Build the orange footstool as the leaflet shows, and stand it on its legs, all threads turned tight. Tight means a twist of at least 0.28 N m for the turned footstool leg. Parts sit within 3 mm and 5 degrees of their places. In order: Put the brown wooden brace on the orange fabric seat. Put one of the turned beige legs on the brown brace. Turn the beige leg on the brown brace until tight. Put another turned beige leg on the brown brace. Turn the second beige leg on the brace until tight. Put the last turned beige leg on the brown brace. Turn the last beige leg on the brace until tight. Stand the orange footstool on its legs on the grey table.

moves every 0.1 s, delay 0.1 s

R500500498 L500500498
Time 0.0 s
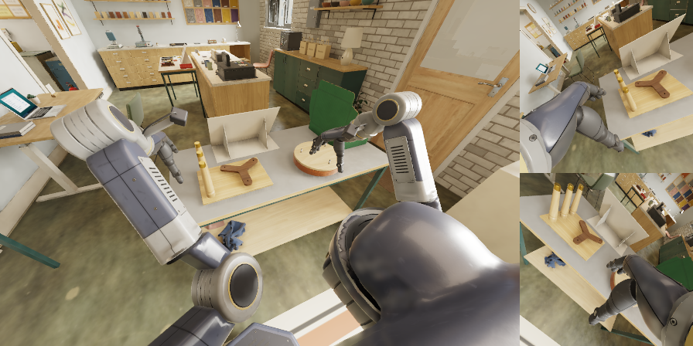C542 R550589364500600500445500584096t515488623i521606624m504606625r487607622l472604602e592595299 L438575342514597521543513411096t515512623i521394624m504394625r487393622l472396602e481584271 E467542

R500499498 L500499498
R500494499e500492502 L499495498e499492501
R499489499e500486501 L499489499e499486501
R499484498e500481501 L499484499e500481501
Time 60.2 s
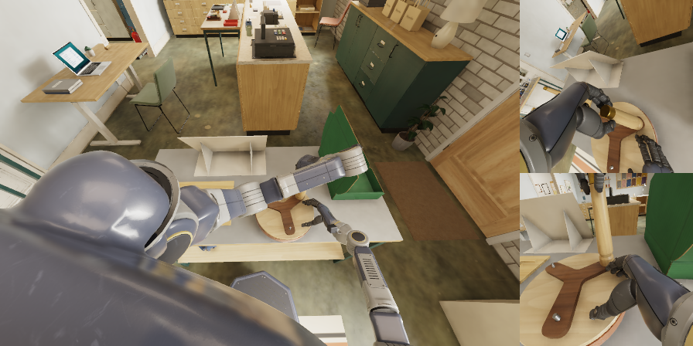C555 R544686325432570522517485597088t516495625i521598625m504599625r488599622l472599605e564630213 L540643347500600500556500417018t515471624i524435625m506440623r490459565l478460558e481616303 E532554

L499501500500545499500t503474491i497516495m500507497r500500497
L499501500500549500500t503480493i498515495m500506498r500500497l501499498
L500501499500550500500t502482494i498514495m500505498l500500498
L501501498500550500500t502484495i498513496m500504499r500500497l500500498e469505500
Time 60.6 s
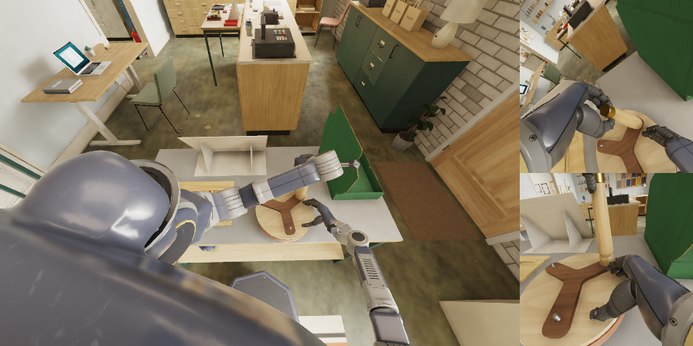C555 R545687325432570523517485597089t516495624i521598625m504599625r488599622l472599605e564630213 L541643348500600500487500401017t515469624i524434626m506441623r490459561l479460555e465622301 E532554

L501501497500550500500i498514496r500500497l500500498
L500501496500550500500t502483495i498515496m500505498l500499498
L500502495500550499500t502482494i498516495r500499497l500499498
Rt490501500r497498501 L500502495499550500500t501484495l500499498e488485525
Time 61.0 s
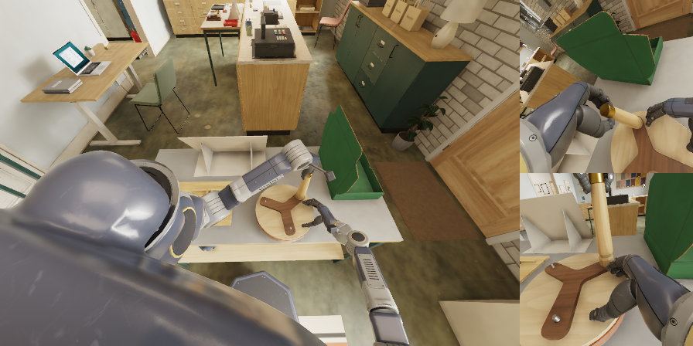C555 R545687325432570523517485597090t516493624i521598625m504599625r488598622l472599605e564630212 L541643348500600501422501437017t515468624i524433626m505440624r490459558l479459553e453624300 E532554

Rt490502500 L500502494499550500500t502486496i498515496e494478534
Rt490503500 L499502494499550500500t502487496r499499499l500499499
Rr497499500 L499502493498550501500t503487496m501505498
Rt490504500r497500500 L499502493498550501500r499499499
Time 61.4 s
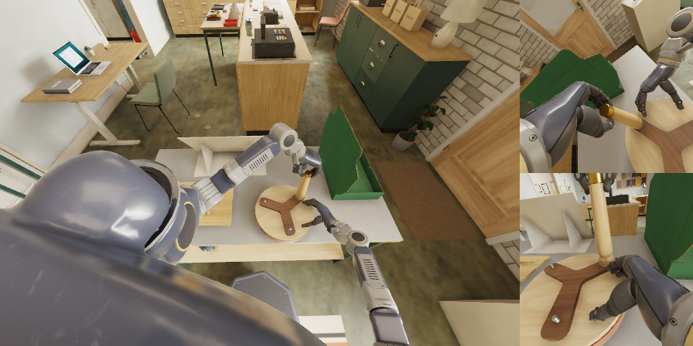C555 R544687325432570522517485597090t516493624i521598625m504599625r488597622l472599605e564630212 L541643349500600502400500507017t513468624i524433626m505440624r490458556l478458551e450615312 E532554

L498501493498550501500t504488496i498514496r500499499
L497501492498551501500
Rt490504499r496500500 L496501492499551501500i498513496
L495501492499551502500t505486496
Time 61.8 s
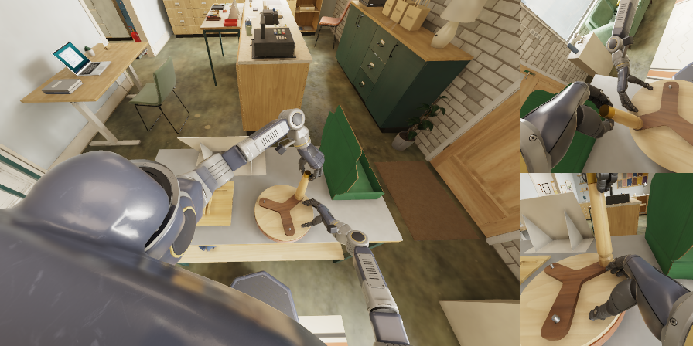C555 R544687325432570522516485598089t516495624i521598625m504599625r488599621l472599605e564630212 L541643348502600501440500580017t512470624i524435626m506440624r490457556l478458551e461602324 E532554

L494500492499541502500
L494499493498521501500t506484495
Rr496499501 Lt506483495
hold
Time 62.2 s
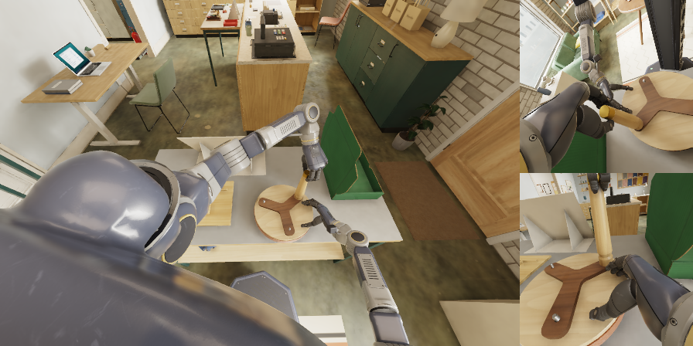C555 R543687325432570522516485598089t517495624i521598625m504599625r488600621l472599605e563630213 L541643348502600500464501593017t512471624i524436625m506440624r490457556l478458551e470595327 E532554

Rt489503500 L494499494500501502500
Rr495498501 L494499493500500502500t504490498i499506498m500502499
L492500493499498502500t500499500i500501500m500501500
L491501494499487502500t500501500i500498500m500499500
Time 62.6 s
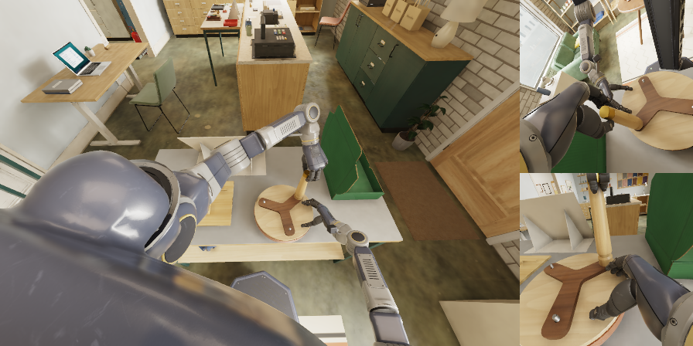C555 R543687325432570522516485598088t516495625i521598625m504599625r488600622l472599605e563630212 L541643348502600500463500593019t511472624i523436625m506440624r490457556l478458551e469596327 E532554

Rr495498500 L492501495499468502500t502502500i500497500m500497500e483512497
Rt489503499 L494502497499455501500t503502500i500495500m500497500
L496502499499450501500t503502500i500495500m500495500r500501502l500501501
L498502499499449501500t502502500i500497500m500495500r500501504l501502503
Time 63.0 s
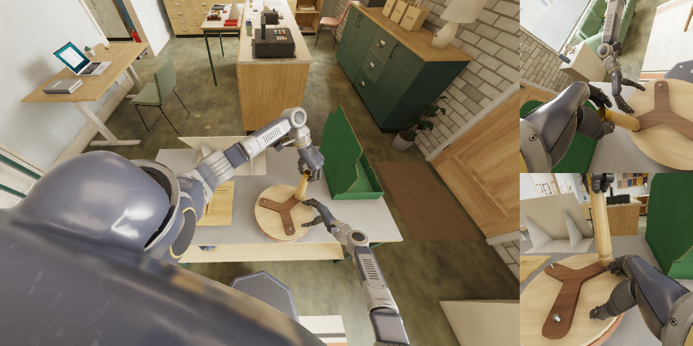C555 R544686325432570522516485598088t516496624i521598625m504599625r486600621l472599605e564630213 L540643347501600501417500556029t513475624i524431625m506432625r490458556l478458551e455607321 E532554

L500502499499449501500m501496500l501502506
Rr497496501 L500501499500449500500t502501500r500501506l500500504
L500501498500450500500r500500504l500501502
L500501498500450500500m500501500r500499503l500500502
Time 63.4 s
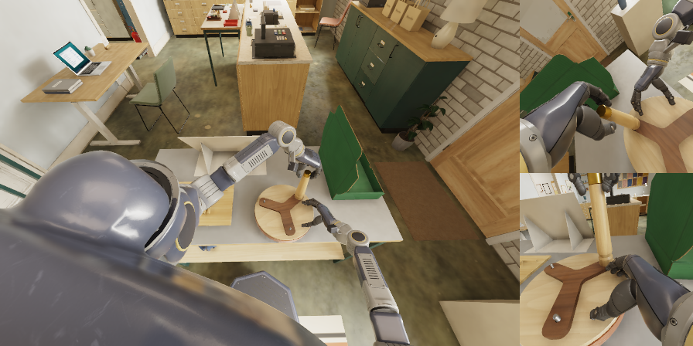C555 R544686325432570522516485598088t516495624i521598625m504599625r487600621l472599605e564630213 L540643348501600500402500480032t515477624i524430625m507429625r490459563l478460556e449619307 E532554

Rr498496501 L500502498500450501500r500500502e513507489
Rt490504500 L500502498500450501500
L500502498500450501500l500500501
L500502498500450501500r500501501
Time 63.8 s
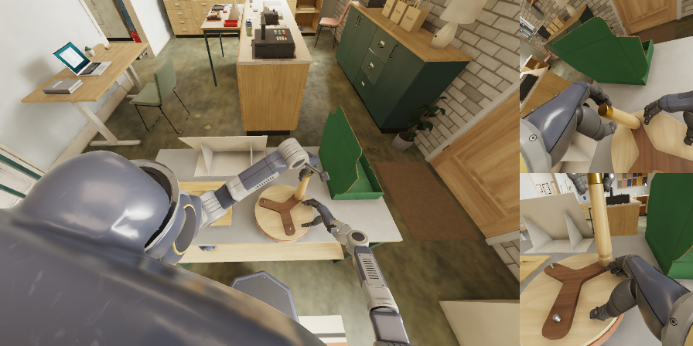C555 R544687325432570522516485598088t516495624i521598625m504599625r487600622l472599605e564630213 L540643348501600499444500417032t515477624i524430625m507430625r490459564l478460558e455624300 E532554

L500502498500450501500e538488516
Rr498495501 L500501499500450501500r500501501l501500501
L499500499500449501500
L500500498500454501500l501501501
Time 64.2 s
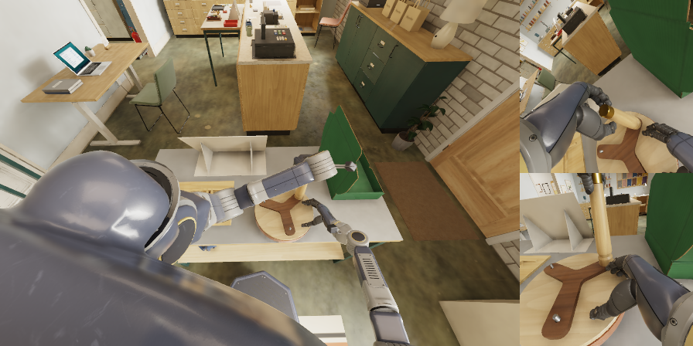C555 R544687325432570522516485598088t516495625i521598625m504599625r487600622l472599605e564630213 L540643348502600500518500402032t515477624i524430625m507430625r490460566l479460559e470620303 E532554

L500500497500463502500
L499501498499469502500
L499501499500472500500e534484499
Rr498495501 L499501499500483500500e526490495
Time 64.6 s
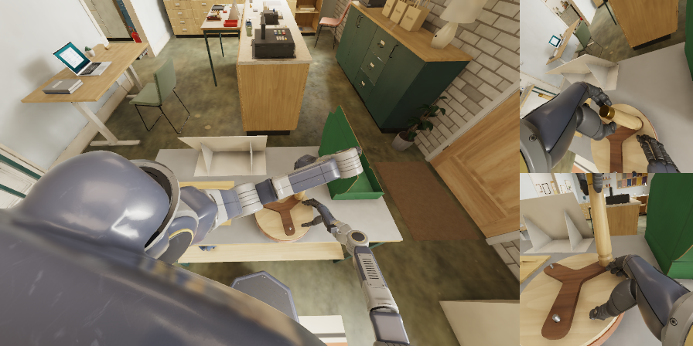C555 R544687325432570522516485598088t516495625i521598625m504599625r488600622l472599605e564630213 L540643348501600501564500423032t515477624i524430625m507430625r490460566l479461560e483615303 E532554

Rr498494501 L499501498
hold
L498500499500500500500
Rt489504499 Lt500497500i500503500m500503500
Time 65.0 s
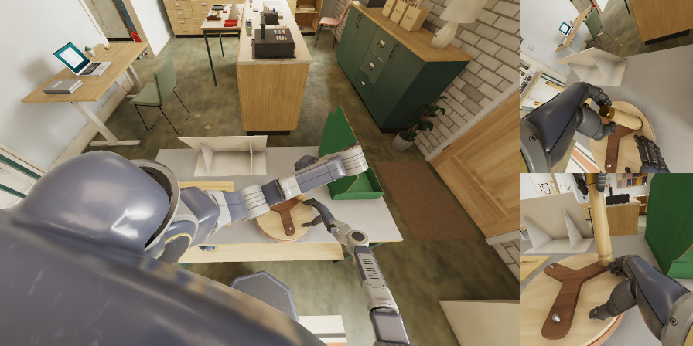C555 R544687325432570522516485598088t516495625i521598625m504599625r488600622l472599605e564630213 L540643347501600500567500426032t515477624i524430625m507430625r490460566l479461560e485615301 E532554

L499501499t500496500i500505500m500505500
L499501499500501501500t500496500i500505500
Lt500496500i500505500m500505500
Rt489504500 L498501499500502500500t500496500i500500499m500504500
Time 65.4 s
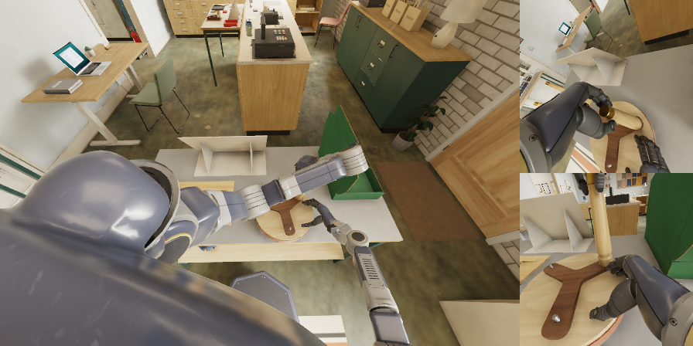C555 R544687325432570522516485597088t516495624i521598625m504599625r488600622l472599605e564630213 L540643347500600500567500426023t515473624i524433626m507435625r490460566l479461560e485615301 E532554

Rt489505500 L498501499500506500500t500501500i500502500m500501500e501494508
Rr497493500 L499501499500511500500t501489497i499508498m499504498r500499499l500500499
L499501500500525500500t502477492i498514496m499509495r500500497l500500497
L500501500500541500500t503473490i498516495m499511495
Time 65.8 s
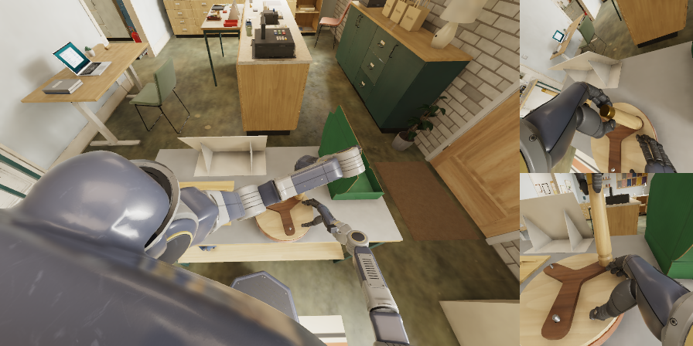C555 R544687325432570522516485598088t516495624i521598625m504599625r487599621l472599605e564630213 L539643347500600500550500413018t515470624i524434626m506439624r490460565l479461558e479618302 E532554

L500501500500548500500t502480493i498514496m500506498r500500497l501500497
Rt489506500r498494501 L500501499501549499500r500500497l501499497
L500501498500550499500t502482494r500500497e468507499
Rr498495502 L501502497500550500500r500500497l500500498
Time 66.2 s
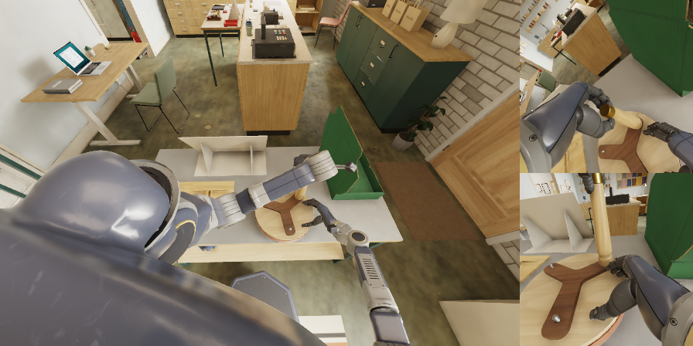C555 R545687325432570522516485597088t516495624i521598625m504599625r487598621l472599605e565630213 L540643348500600500478500403017t515469623i524433626m506439624r490460561l479460555e463625298 E532554

Rr498495502 L501502497500550500500t502482494i498516495r500500497l500500498
L501502496500550500500t502481494m500507497l500500498
L500502495500550500500i498517495r500499498l500499498
Rr498497501 L500502494499550500500t503482494i498516495
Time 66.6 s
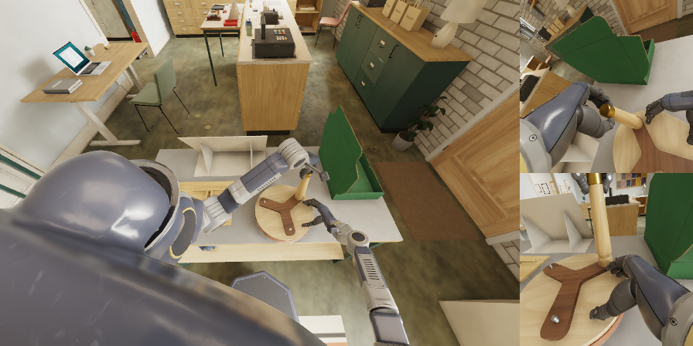C555 R545687325432570523517484597088t516495624i521598625m504599625r488597622l472599605e564630213 L540643348500600501417501445017t514468623i524433626m506439624r491460558l479460552e454625298 E532554

L500502494498550500500t503484494l500499499
Rr497498501 L499502493498550501500t504484495m500507497r499499499l500499499
L499502493499550501500t504485495i498515495
Rr497499501 L498502492498551501500r499499499
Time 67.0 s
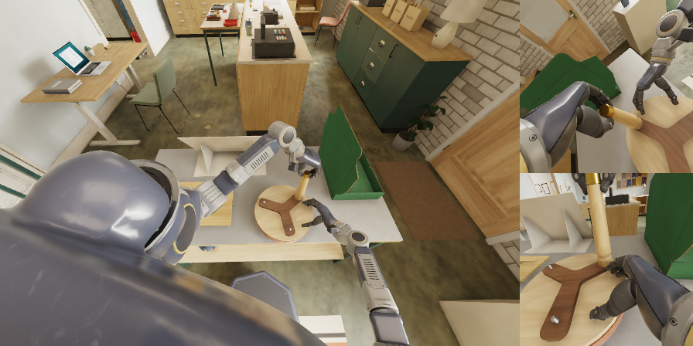C555 R544687325432570522516485597088t516495624i521598625m504599625r488597622l472599605e564630212 L540643348501600502401500516017t513469623i524434626m505439624r490459556l478459551e453617310 E532554

L498502492498551501500t505484495r500498499
Rr496500500 L497501492498551501500t506482495
L496501492498551502500t507481494
L495501492499548502500
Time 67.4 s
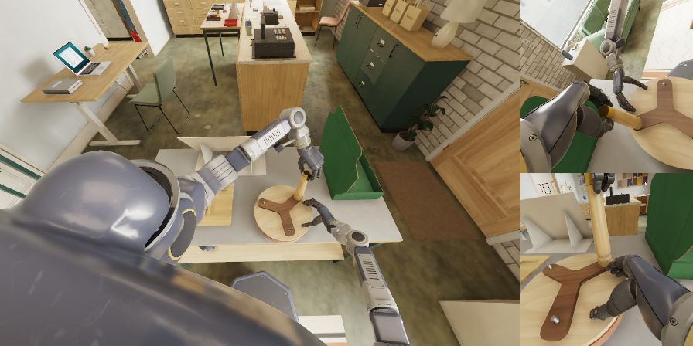C555 R544687325432570522516485598088t516496625i521598625m504599625r489598622l472599605e564630212 L540643348501600501441500581017t512470624i524435625m505440624r490457556l478459551e464603323 E532554

Rr495500500 L495500492499531501500
Lt508480493
hold
Rt489504500 L494500494498501502500m501504498
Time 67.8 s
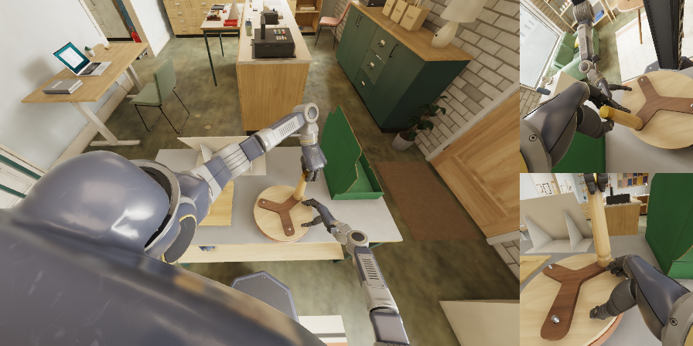C555 R544687325432570522516485598087t516496625i521598625m504599625r488599622l472599605e563630213 L540643348502600501464499593017t512471624i524436625m505441623r490457556l478459551e470598325 E532554

hold
Lt509480494
Rr495500500 Lt507484496i498510498m500503499
Rt489503499 L492500493499499501500t503494499i499504499m500501500e510488504
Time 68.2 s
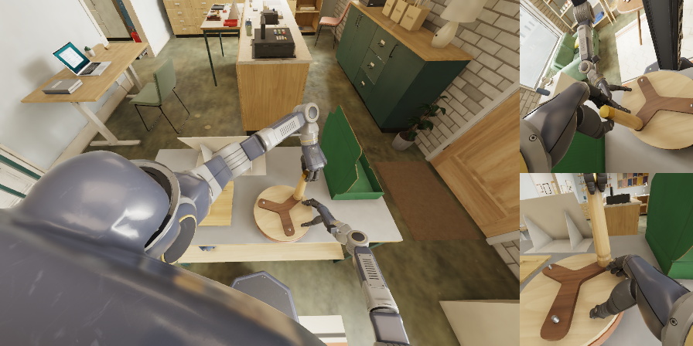C555 R544687325432570522516485598087t516497625i521598625m504599625r488599622l472599605e563630213 L540643348501600500465500593018t512471624i524436625m506440624r490457556l478459551e470597325 E532554

L490500493499495501500t500501500i500499500m500499500
Rt489502499r495499500 L491501495499478502500t501501500i500497500m500498500
Rt489502499 L494502497499459502500t502501499i501495500m500498499
Rt489501499 L496502499499451501500t501502499i500495500m500498499
